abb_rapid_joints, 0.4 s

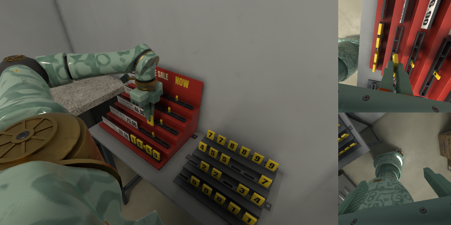R joints 135 41 -80 117 -96 133 -144, 313 -153 427, 0 0 -100, 0 -100 0, 110. L joints 101 101 -95 116 -125 107 -92, 325 507 164, 1 -1 -100, 96 30 0, 7. Torso joints 324. Base. Head 56 38. Camera 120 72 552, 44 65 -62, 83 -56 0
T_ROB_R: MoveAbsJ [134.9,40.8,-80.1,117.2,-96.4,132.5,-143.8], vmax, fine, tool0;
T_ROB_R: g_MoveTo 110.0;
T_ROB_L: MoveAbsJ [100.6,100.9,-94.7,115.6,-125.1,107.1,-92.1], vmax, fine, tool0;
T_ROB_L: g_MoveTo 6.8;
Set_torso [324.2];
Set_base [0.0,0.0,0.0];
Set_head [56.1,38.3];

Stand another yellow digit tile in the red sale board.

T_ROB_R: MoveAbsJ [134.8,40.8,-80.1,117.3,-96.4,132.5,-143.8], vmax, fine, tool0;
T_ROB_L: MoveAbsJ [97.0,103.4,-100.2,108.4,-122.1,95.1,-96.1], vmax, fine, tool0;
T_ROB_L: g_MoveTo 0.0;
Set_base [0.0,-0.1,0.0];
Set_head [56.0,38.3];
